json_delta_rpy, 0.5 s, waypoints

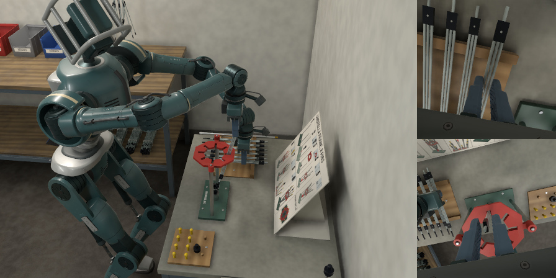R 546 9 328, 3 0 -100, 18 -98 1, 18. L 538 197 60, 1 -1 -100, 16 -99 1, 12. Base. Camera 828 -1162 1149, -25 78 -58, 95 30 -2

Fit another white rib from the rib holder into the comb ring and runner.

{"right": {"position": {"x": -19.1, "y": -3.4, "z": 79.0}, "rotation": {"roll": 0.4, "pitch": -2.6, "yaw": -0.2}}, "left": {"position": {"x": 7.7, "y": -24.1, "z": 111.5}, "rotation": {"roll": -12.0, "pitch": -22.0, "yaw": -15.3}, "grip": 0.00}, "base": {"forward": -0.1, "left": 0.1, "turn_left": 0.0}}
